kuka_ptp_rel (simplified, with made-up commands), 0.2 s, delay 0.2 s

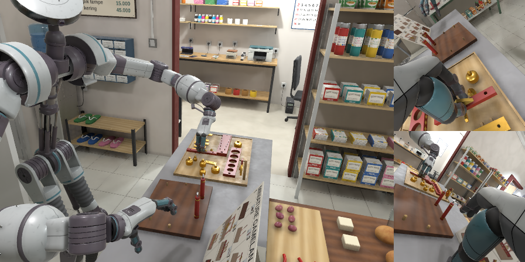R joints 22 50 -2 97 108 -66 -64, 620 -355 995, 22 43 -87, 37 79 49, 119, tips 21 -14 152, 30 130 154, 6 130 154. L joints 65 66 -67 99 108 -61 -65, 589 323 926, 0 0 -100, -9 100 0, 3, tips 21 -46 153, 34 -69 155, 9 -70 155. Torso joints 544. Base. Camera 909 -969 1620, -24 88 -41, 96 28 4

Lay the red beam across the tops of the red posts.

R: PTP_REL {A1 0.04, A2 -0.02, A3 -0.04, A4 -0.05, A5 -0.01, A6 -0.01, A7 -0.01}
L: PTP_REL {A1 1.06, A2 -0.01, A3 0.31, A4 2.72, A5 -2.75, A6 2.03, A7 8.20}
L: GRIP(0.5)
